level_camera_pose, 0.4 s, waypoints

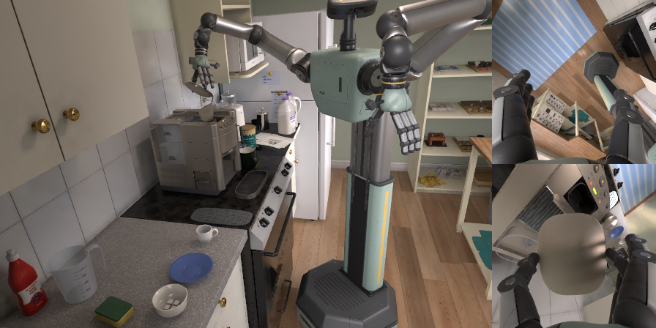R -244 294 1588, -13 92 -37, 59 -23 -77, 105, tips 0 -66 145, 23 83 143, 0 57 147, -23 86 142. L 369 351 880, 0 100 0, -45 0 89, 126, tips 0 76 145, 23 -74 147, 0 -74 147, -23 -74 147. Base. Camera 790, -3 41 91, 100 9 0
R439574647487592463559477423105t500500500i500500500m500500500r500500500 L592588470500600500455500589126t500500500i500500500m500500500r500500500 B500500500

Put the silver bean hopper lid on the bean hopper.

R432575650487592463518466408091t500506501m500492501r500504496
